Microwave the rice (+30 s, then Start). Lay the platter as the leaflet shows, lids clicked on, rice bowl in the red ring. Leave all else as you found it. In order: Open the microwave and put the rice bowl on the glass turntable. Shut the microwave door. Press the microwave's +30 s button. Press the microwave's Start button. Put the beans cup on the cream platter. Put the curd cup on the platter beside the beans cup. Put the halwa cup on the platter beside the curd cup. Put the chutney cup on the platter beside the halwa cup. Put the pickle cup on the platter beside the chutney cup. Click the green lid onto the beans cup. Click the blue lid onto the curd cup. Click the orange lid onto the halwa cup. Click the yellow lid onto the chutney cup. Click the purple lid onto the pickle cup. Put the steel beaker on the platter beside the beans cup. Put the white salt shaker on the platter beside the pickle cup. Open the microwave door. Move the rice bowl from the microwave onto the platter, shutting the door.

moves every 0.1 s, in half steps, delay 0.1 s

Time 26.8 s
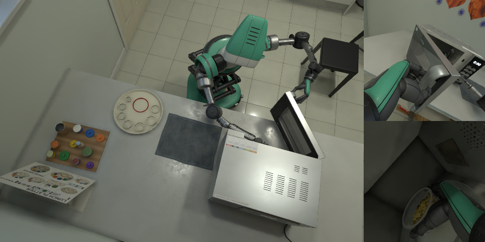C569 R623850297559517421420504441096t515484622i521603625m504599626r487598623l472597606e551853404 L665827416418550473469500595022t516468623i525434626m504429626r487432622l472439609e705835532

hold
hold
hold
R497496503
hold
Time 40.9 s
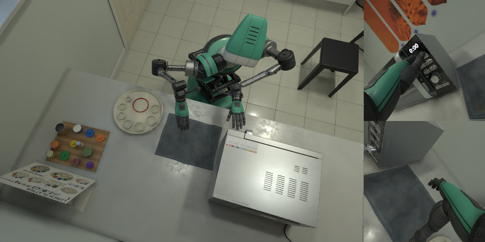C569 R504832386500600499516499401096t515469612i521624612m504624613r487625609l471621589e461829472 L577849383495574433504567574028t558397573i526360601m504348603r482356599l461381590e656801466

Lt490516517i502523517m501603498r505585512l507550515
Lt481521516i502526517m501597455r507601470l515579489
Lt480517513m501555439r506571442l515568460
Lt485510505r503526449l512533453
Lt493503500l505505473
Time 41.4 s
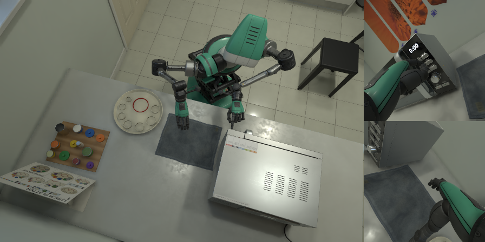C569 R504832386500600499516499401096t515469612i521624612m504624613r487625609l471621589e461829472 L577849383495574433504567574000t537419595i529388620m505460572r490463572l477463573e656801466

Lt498502500i500501501m500500495r500500494
L500498496t500502501r500499496l500499495
L494498483t500502501
L488500470t500501500
L486500464501500498500
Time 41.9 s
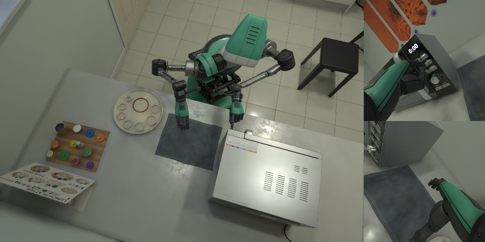C569 R504832386500600499516499401096t515469612i521624612m504624613r487625609l471621589e461829472 L577849381495574433504567574000t533422595i529390622m505460564r490462559l478462555e655801465

L489498468e492528482
L491498475e502532484
L496500483e501526487
Le498514493
L500500504
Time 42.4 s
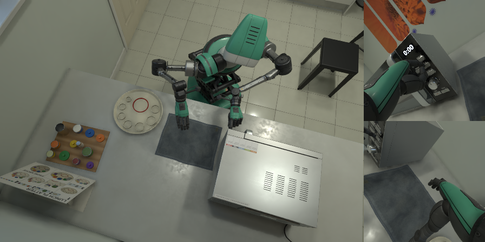C569 R504832386500600499516499401096t515469612i521624612m504624613r487625609l471621589e461829472 L574849374496575434505566575000t533422595i529390622m505460564r490462559l478462554e653807461

L508498524e520506504
L513508544e528506507
L516536547e525512503
L511568537e516524493
L506590522e501538486
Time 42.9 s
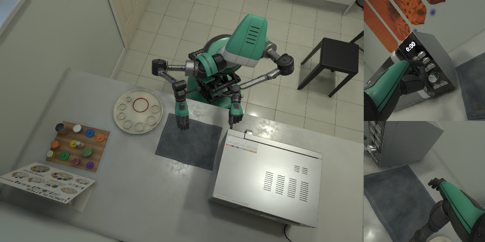C569 R504832387500600499516499401096t515469612i521624612m504624613r487625609l471621589e461829472 L577853382496574433505567574000t533422595i529390622m505460564r490462559l478462554e657809462

L503596510e495546481
L499590502e491556479
L498582493e499576480
L494554478e500572485
L493528469e500560489
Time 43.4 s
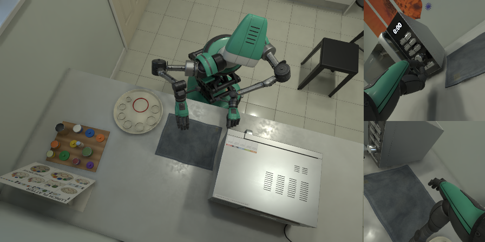C569 R504832386500600499516499401096t515469612i521624612m504624613r487625609l471621589e461829472 L577876383496575433505567574000t533422595i529390622m505460564r490462559l478462554e657823457

L494506478e498530495
Le501512498
hold
hold
L502484518
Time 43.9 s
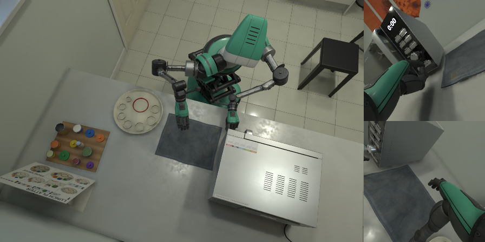C569 R504832386500600499516499401096t515469612i521624612m504624613r487625609l471621589e461829472 L576877379496575433505567574000t533422595i529390622m505460564r490462559l478462554e657831456

L505464532498502499500
L503432525e518460514
L500406506e512450513
L496392494e503442514
L496402488e504456512
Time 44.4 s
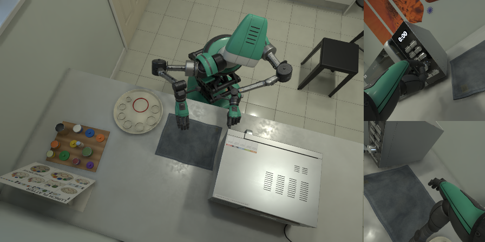C569 R504832387500600499516499401096t515469612i521624612m504624613r487625609l471621589e461829472 L576862383495574433506567574000t533422595i529390622m505460564r490462559l478462554e660824458

L493428469e488470504
L486468454
L485490456
L490500470e487518490
L497500486e496516494
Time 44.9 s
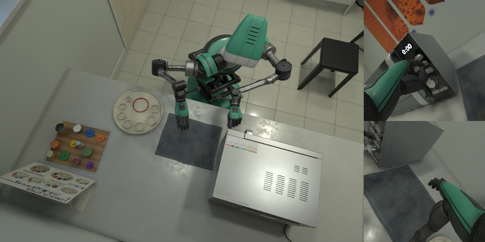C569 R504832386500600499516499401096t515469612i521624612m504624613r487625609l471621589e461829472 L574850374496574433506567574000t533422595i529390622m505460564r490462559l478462554e656818458

L500500500i500499499e503510499
L506500522e516514502
L512506541i500499499
L514534546i500501500
L512560539
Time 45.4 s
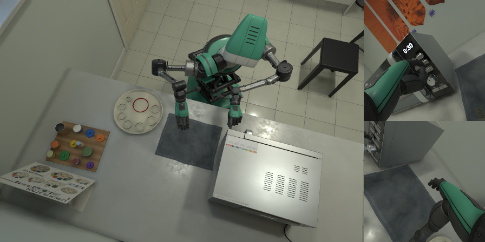C569 R504832386500600499516499401096t515469612i521624612m504624613r487625609l471621589e461829472 L575851379495574433506567574000t533422595i529389621m505460564r490462559l478462554e659822458

L508582524e508534497
L502590512e497538492
L499592502e493542491
L498586495e487544490
L495556481e484532492
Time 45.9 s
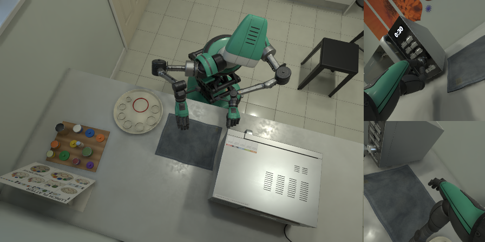C569 R504832386500600499516499401096t515469612i521624612m504624613r487625609l471621589e461829472 L576873383495574433506567574000t533422595i529390621m505460564r490462559l478462554e660831457

L489526472e483528493
L494508478e491520496
Le498510499
hold
hold
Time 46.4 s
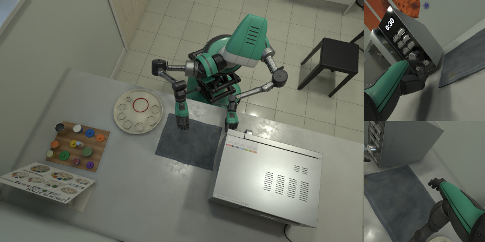C569 R504832386500600499516499401096t515469612i521624612m504624613r487625609l471621589e461829472 L575878378495574433506567574000t533422595i529390621m505460564r490462559l478462554e658837456

hold
hold
L495500485e496516499
L491500473e490532498
L491500473e490534498
L495498481e492524499
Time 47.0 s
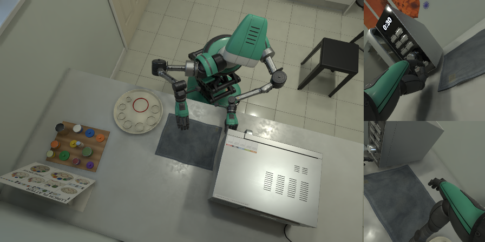C569 R504832386500600499516499401096t515469612i521624612m504624613r487625609l471621589e461829472 L573878375495574433506567574000t533422595i529390621m505460564r490462559l478462554e657840455

L497500490500500500500
L501498503
L510500530e522514509
L525496557i500499500
L551482567504498500500
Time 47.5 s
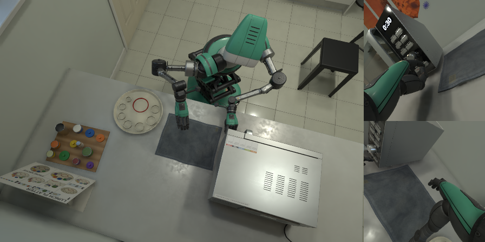C569 R504832386500600499516499401096t515469612i521624612m504624613r487625609l471621589e461829472 L574878377495574433506567574000t533422595i529391621m505460564r490462559l478462554e657844456

R503498497 L574466564504496500500e579476535
R513496477500498500500 L592454551506496500500e587464547
R527494453502494501500 L598450541506496500500e588460556
R541492428502492501500 L601446533509496499500e585460563
R546494415500490500500 L601446533509496499500e579462572
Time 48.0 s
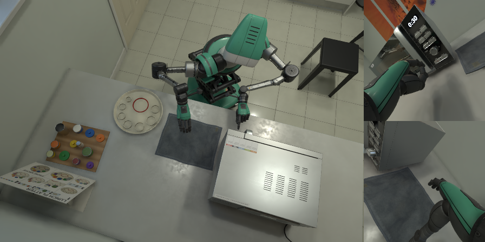C569 R508831380500600500519500402096t515469612i521624612m504624613r487625609l471621589e462828466 L595869391497577436503564577000t533422595i529390621m505460564r490462559l478462554e677839466

R550492410499490502500 L601444533509494499500e574462579
R550490410499490502500 L600444535506494500500e569462587
R550492410500492500500 L600446535508496501500e563468596
R547492413500492500500 L601444533508496501500e555470601
R541492430497492501500 L601444533509496499500e547474605
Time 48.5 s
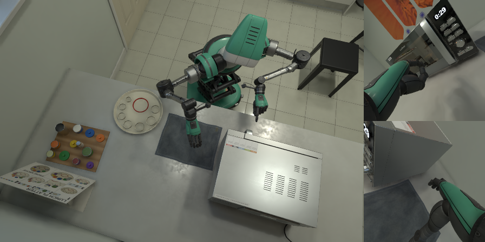C569 R521829357500600501527501404096t515469612i521624612m504624613r487625609l471621589e472833435 L621855400499581442500558581000t533422595i529390621m505460564r490462559l478462554e695830488

R529494449 L600444535507496498500e536478605
R515494474497498501500 L600444535506496500500
L598444534506494500500
L599446533508494501500
L599446533508496501500
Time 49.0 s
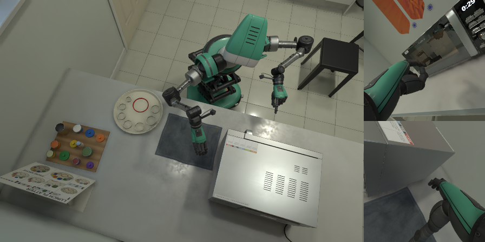C569 R526828348500600500530500405096t515469612i521624612m504624613r487625609l471621589e482836422 L646842409502585447497553584000t533422595i529390621m505460564r490462559l478462554e704826515

L601446533506496500500
L601446533507496498500
L601446533507494498500e493500555
L594448533506494500500e492500546
L579456529506496500500e496500533
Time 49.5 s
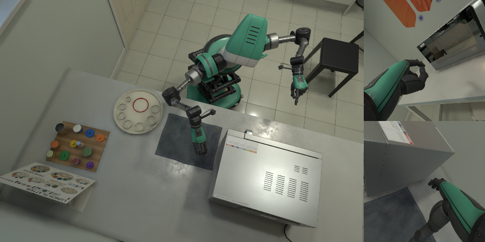C569 R526828348500600500530500405096t515469612i521624612m504624613r487625609l471621589e482836422 L672828418504588452493548588000t533422595i529390621m505460564r490462559l478462554e704827533

L561470520e496502520
L533480509503498499500
L511492504
hold
hold
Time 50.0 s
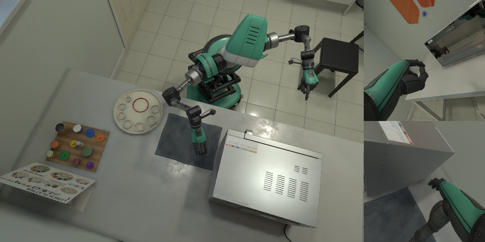C569 R526828348500600500530500405096t515469612i521624612m504624613r487625609l471621589e482836422 L683823421504589455492545589000t533422595i529390621m505460564r490462559l478462554e704827538

hold
hold
R501500498
R500502496
R500502496 L500500500
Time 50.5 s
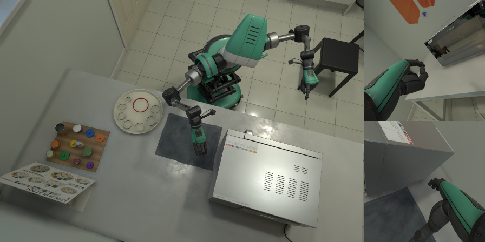C569 R526828348500600500530500405096t515469612i521624612m504624613r487625609l471621589e482836422 L683823421505589455492545589000t533422595i529390621m505460564r490462559l478462554e704827538

R499502497
hold
hold
hold
hold
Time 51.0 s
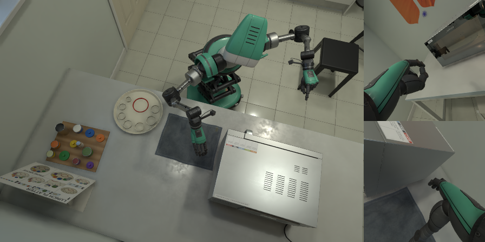C569 R526828347500600500530500405096t515469612i521624612m504624613r487625609l471621589e482836422 L683823421505589455492545589000t533422595i529390621m505460564r490462559l478462554e704827538

hold
hold
hold
hold
hold
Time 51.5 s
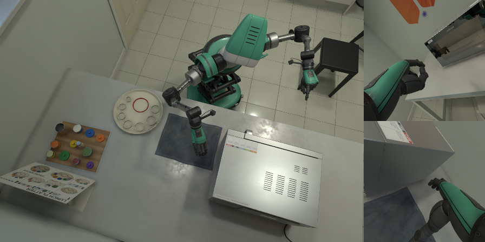C569 R526828347500600500530500405096t515469612i521624612m504624613r487625609l471621589e482836422 L683823421505589455492545589000t533422595i529390621m505460564r490462559l478462554e704827538

hold
hold
hold
hold
hold
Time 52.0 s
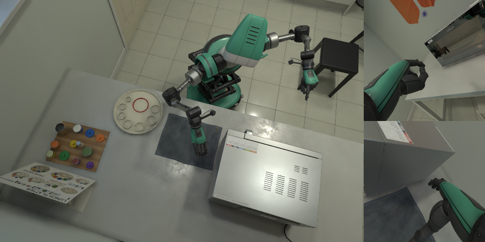C569 R526828347500600500530500405096t515469612i521624612m504624613r487625609l471621589e482836422 L683823421505589455492545589000t533422595i529390621m505460564r490462559l478462554e704827538

hold
hold
hold
hold
hold
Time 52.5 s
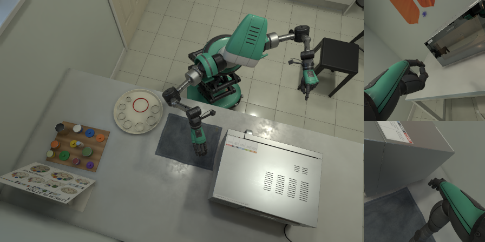C569 R526828347500600500530500405096t515469612i521624612m504624613r487625609l471621589e482836422 L683823421505589455492545589000t533422595i529390621m505460564r490462559l478462554e704827538

hold
hold
hold
B500498499
B499494498
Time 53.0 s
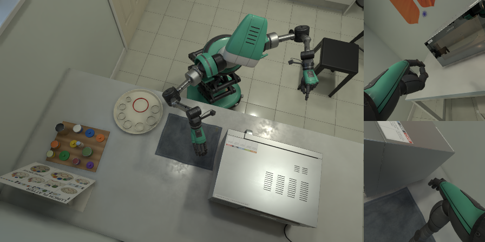C569 R526828347500600500530500405096t515469612i521624612m504624613r487625609l471621589e482836422 L683823421505589455492545589000t533422595i529390621m505460564r490462559l478462554e704827538

B497489495
B495483493
B494476490
B492470488
B491465486
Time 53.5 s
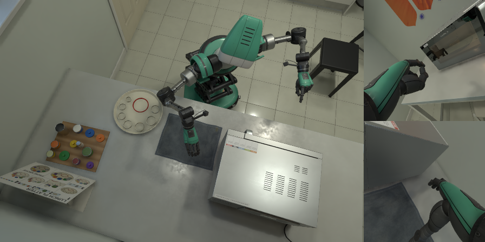C569 R514828347500600500527500404096t515469612i521624612m504624613r487625609l471621589e473836422 L672823417503589455494546589000t533422595i529390621m505460564r490462559l478462554e697827534

B489461484
B488456482
B486451480
B486447478
B485444477
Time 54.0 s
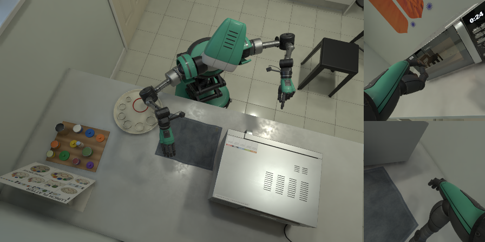C569 R480828346500600500521500402096t515469612i521624612m504624613r487625609l471621589e446836424 L642823406500589455499545589000t533422595i529390621m505460564r490462559l478462554e676827522

B484442476
B483440475
B483438474
B482436474
B482436474
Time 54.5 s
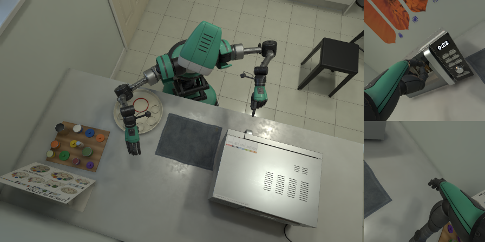C569 R432828349500600500513500401096t515469612i521624612m504624613r487625609l471621589e406836429 L600823394497589455507545589000t533422595i529390621m505460564r490462559l478462554e644827507

B482437473
B483437474
B483438475
B484440476
B484443476
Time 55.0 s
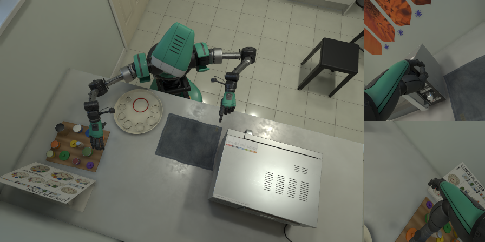C569 R383828356500600500503500400096t515469612i521624612m504624613r487625609l471621589e364836438 L554823385492589455516545588000t533422595i529390621m505460564r490462559l478462554e608827494

B485446477
B486450479
B487454481
B489458483
B490463484
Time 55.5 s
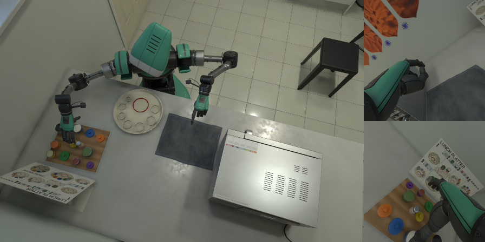C569 R344829365500600500496500400096t515469612i521624612m504624613r487625609l471621589e330836450 L516823382489589456522545586000t533422595i529390621m505460564r490462559l478462554e578827485

B492468487
B493474489
B495479492
B496485494
B498491496
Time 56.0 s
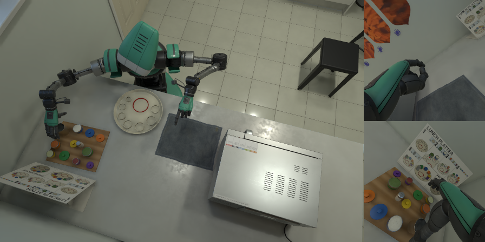C569 R323828371500600500492500400096t515469612i521624612m504624613r487625609l471621589e311836457 L496823381487589456526545585000t533422595i529390621m505460564r490462559l478462554e560827482

hold
hold
hold
hold
hold
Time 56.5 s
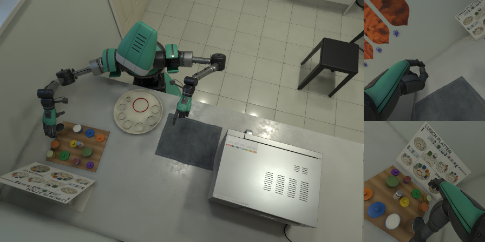C569 R321828372500600500491500400096t515469612i521624612m504624613r487625609l471621589e309836458 L494823381487589456526545585000t533422595i529390621m505460564r490462559l478462554e558827481

hold
hold
hold
hold
Ri500499501
